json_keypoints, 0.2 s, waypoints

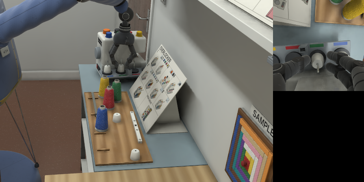R 710 138 128, -3 0 -100, -97 -22 3, 37, tips 0 -30 176, 15 29 178, -15 29 178. Base. Camera 786 -1750 905, 1 90 -45, 100 3 8
{"arm": {"points": [713.2, 137.8, 248.0, 737.7, 144.0, 127.3, 682.5, 131.3, 128.8], "thumb": [0.0, -30.4, 176.4], "index": [15.2, 28.9, 177.8], "middle": [-15.2, 28.7, 177.8]}, "base": [0.0, 0.0, 0.000]}

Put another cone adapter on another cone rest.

{"arm": {"points": [715.1, 93.0, 263.7, 739.5, 99.2, 142.9, 684.1, 86.5, 144.5], "thumb": [0.0, -30.5, 176.4], "index": [15.2, 29.0, 177.7], "middle": [-15.2, 28.8, 177.7]}}
